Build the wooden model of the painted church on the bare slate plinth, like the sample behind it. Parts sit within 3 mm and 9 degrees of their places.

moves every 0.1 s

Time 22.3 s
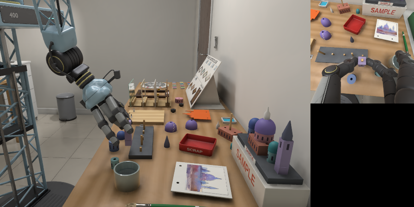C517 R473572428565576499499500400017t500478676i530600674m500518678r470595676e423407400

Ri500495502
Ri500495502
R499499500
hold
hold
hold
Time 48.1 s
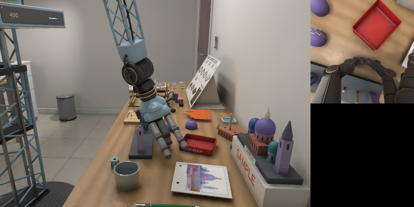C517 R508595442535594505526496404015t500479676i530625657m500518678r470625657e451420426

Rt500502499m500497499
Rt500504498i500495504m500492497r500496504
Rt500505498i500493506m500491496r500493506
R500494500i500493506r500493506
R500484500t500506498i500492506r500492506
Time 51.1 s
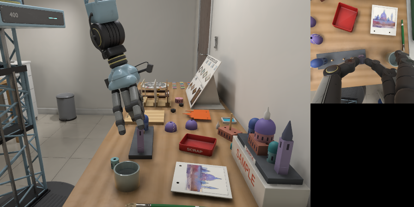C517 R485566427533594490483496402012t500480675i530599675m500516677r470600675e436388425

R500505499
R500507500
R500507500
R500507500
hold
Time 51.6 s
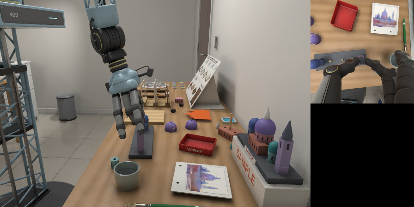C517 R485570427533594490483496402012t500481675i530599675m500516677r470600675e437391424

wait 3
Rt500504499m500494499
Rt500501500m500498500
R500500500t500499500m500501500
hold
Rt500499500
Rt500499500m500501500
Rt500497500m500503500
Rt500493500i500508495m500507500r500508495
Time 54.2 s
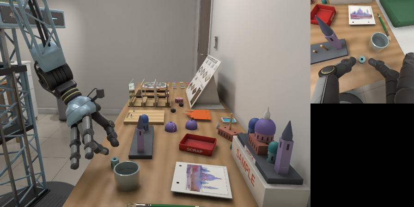C517 R461584410561575475467496406034t500470676i530621660m500528678r470624658e412423386

R500500500
hold
Ri500501499
hold
R501503500
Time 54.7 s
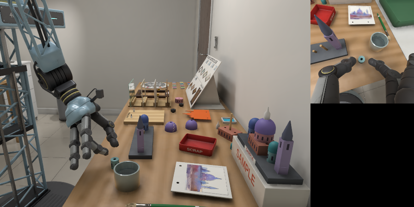C517 R461584410561575475467495406034t500470676i530625656m500528678r470624658e412423386

R503510499
R505518497
R507523497
R507522497
R505518498
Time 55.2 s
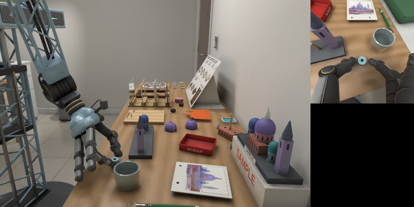C517 R464593409561575475467496406034t500470676i530625656m500528678r470624658e413431386

R503511498
R501505499
hold
R500500500
hold
Rt500501500m500499500r500501499
Rt500505500m500496500
hold
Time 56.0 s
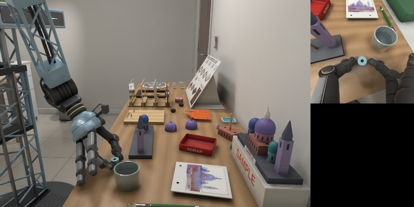C517 R465595409561575475467495406032t500471676i530625656m500527678r470623659e414434386

Rt500505500m500496500
Rt500505500m500496500
Rt500505500m500496500
Rm500496500
Rt500501499i500499501m500497499
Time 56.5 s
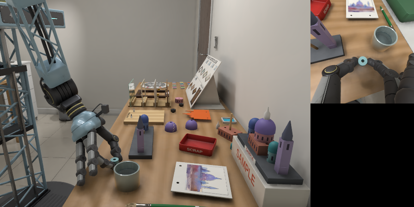C517 R465595409561575475467495406022t500477676i530625656m500523678r470623659e414434386

Rt500503498i500495504m500493497r500499501
Rt500504498i500493506m500491497r500494505
R500499500t500506498i500493506r500491507
R499490503500501500500i500492506r500491507
R499479507500504499500i500492506r500492506
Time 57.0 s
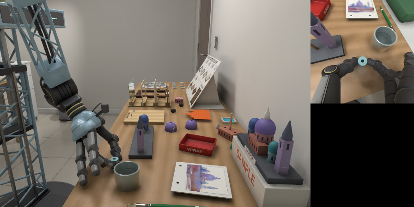C517 R465594409561575475466496406020t500478675i530617663m500521678r470615665e414433386

R496476525500513499500t500505499i500492506r500492505
R494482543500522500500i500492505r500493505
R497487555500528500500i500492505r500494504
R503490554500531500500i500492505r500495503
R512492549500531500500i500492505r500499500
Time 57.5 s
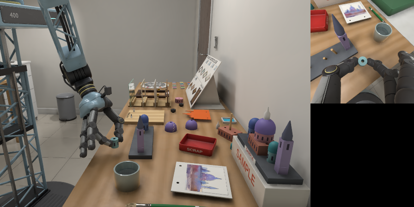C517 R463585428548575455435497424020t500478675i530605671m500521678r470605672e426436394

R522492543499531500500r500499500
R535492538499531501500i500497502r500498501
R544492534500532501500i500499500r500495502
R542493527500527500500
R533494518500520500500r500496502
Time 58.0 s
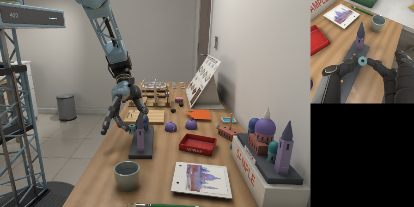C517 R478581445518575437405496468020t500478676i530599675m500521678r470600674e442447409

R520496509500511500500i500498501r500495502
hold
Ri500497501
hold
R500500500
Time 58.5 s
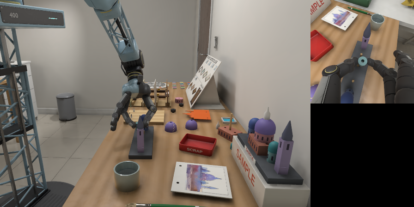C517 R483580448512575435403495477020t500478676i530596676m500521678r470595676e445449412

R501500498i500498501
R503500492
R504500486
R505500484e493499490
R504501485
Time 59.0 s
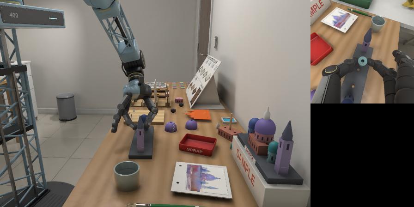C517 R485580443512575435403495477020t500478676i530594677m500521678r470595676e443448410

R503501489
R502501493
R501502498
R500504499
R500506500
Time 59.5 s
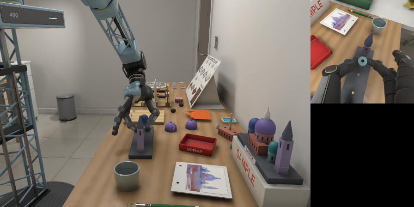C517 R486581440512575435403495477020t500478676i530594677m500521678r470595676e442448409

R500506500
hold
hold
R500500500
hold
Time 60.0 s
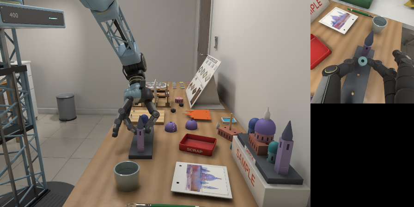C517 R486583440512575435403496477020t500478676i530594677m500521678r470595676e442450409

hold
R500506500
R500513500
R500518500
R500517500
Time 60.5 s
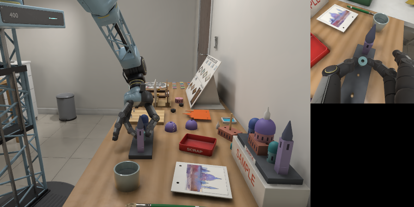C517 R486587440512575435403495477020t500478675i530594677m500521678r470595676e443453410

R500514500
R500510500
R500505500
R500502500
hold
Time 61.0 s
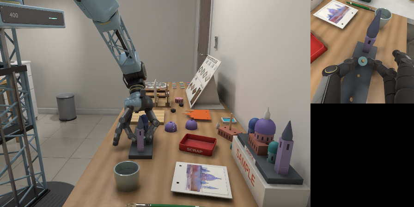C517 R486591440512575435403496477020t500478675i530594677m500521678r470595676e443456411

R500501500501500500500
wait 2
Rt500503499m500495498
R500500500t500501500m500499500
Rt500499500m500501500
hold
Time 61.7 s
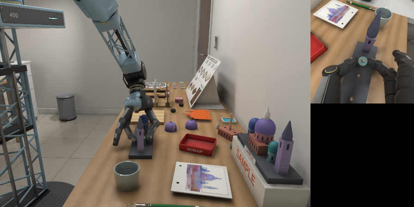C517 R486591440512576436403496477022t500477676i530594677m500523678r470595676e443456411

Rt500499500m500501500
Rt500498500
Rt500496500m500504500
Rt500493500i500513493m500506500r500512494
Ri500517491m500504500r500520489
